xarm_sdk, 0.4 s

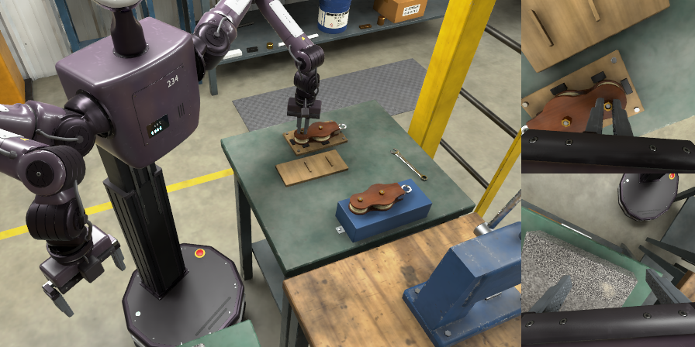R 331 -389 322, 0 0 -100, 0 100 0, 110. L 230 494 60, 0 0 -100, -88 -47 0, 12. Base. Camera 834 -521 1058, -43 55 -72, 79 61 0
right.set_servo_cartesian([330.6, -389.0, 322.3, 180.0, -0.1, -180.0])
right.set_gripper_position(850)
left.set_servo_cartesian([229.6, 493.8, 59.8, 180.0, -0.1, -62.1])
left.set_gripper_position(92)
base.move(0.0, 0.0, 0.0)

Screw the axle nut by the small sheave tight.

right.set_servo_cartesian([330.8, -389.1, 322.2, 179.9, -0.1, -180.0])
left.set_servo_cartesian([229.9, 493.6, 59.3, 179.9, -0.1, -66.0])
left.set_gripper_position(169)
